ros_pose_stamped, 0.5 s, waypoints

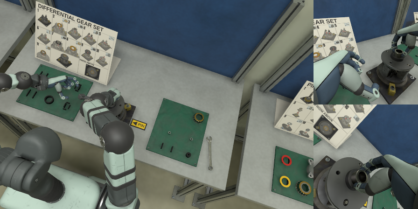R 485 1 1027, 2 3 -100, 98 -20 2, 27, tips 13 16 104, 21 57 106, 6 56 105, -8 37 47. L 455 166 1044, -13 -73 -67, -98 18 0, 39, tips 12 -4 97, 13 -75 98, 6 -36 62, -8 -34 55. Base. Camera 33 -221 2039, 45 2 -89, 31 -94 13
right_pose: {position: {x: 0.4854, y: 0.0014, z: 1.0268}, orientation: {x: -0.774, y: -0.634, z: -0.018, w: 0.003}}
right_gripper: {position: 0.0272}
right_thumb: {thumb_x: 0.0125, thumb_y: 0.0164, thumb_z: 0.1044}
right_index: {index_x: 0.0210, index_y: 0.0566, index_z: 0.1056}
right_middle: {middle_x: 0.0056, middle_y: 0.0558, middle_z: 0.1054}
right_ring: {ring_x: -0.0084, ring_y: 0.0366, ring_z: 0.0471}
left_pose: {position: {x: 0.4554, y: 0.1660, z: 1.0436}, orientation: {x: 0.586, y: -0.699, z: 0.262, w: 0.314}}
left_gripper: {position: 0.0388}
left_thumb: {thumb_x: 0.0123, thumb_y: -0.0040, thumb_z: 0.0967}
left_index: {index_x: 0.0126, index_y: -0.0749, index_z: 0.0977}
left_middle: {middle_x: 0.0055, middle_y: -0.0361, middle_z: 0.0621}
left_ring: {ring_x: -0.0083, ring_y: -0.0339, ring_z: 0.0552}
base: {forward: 0.0000, left: 0.0000, turn_left: 0.000}

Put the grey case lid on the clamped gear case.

right_pose: {position: {x: 0.4844, y: 0.0014, z: 1.0154}, orientation: {x: -0.773, y: -0.634, z: -0.018, w: 0.003}}
right_gripper: {position: 0.0121}
right_thumb: {thumb_x: 0.0154, thumb_y: 0.0446, thumb_z: 0.0953}
right_index: {index_x: 0.0180, index_y: 0.0399, index_z: 0.0997}
right_middle: {middle_x: 0.0050, middle_y: 0.0428, middle_z: 0.1002}
right_ring: {ring_x: -0.0084, ring_y: 0.0367, ring_z: 0.0471}
left_pose: {position: {x: 0.4546, y: 0.1661, z: 1.0439}, orientation: {x: 0.586, y: -0.700, z: 0.262, w: 0.313}}
left_gripper: {position: 0.0392}
left_thumb: {thumb_x: 0.0131, thumb_y: -0.0038, thumb_z: 0.0975}
left_index: {index_x: 0.0127, index_y: -0.0745, index_z: 0.0976}
left_middle: {middle_x: 0.0056, middle_y: -0.0361, middle_z: 0.0622}
left_ring: {ring_x: -0.0083, ring_y: -0.0337, ring_z: 0.0552}
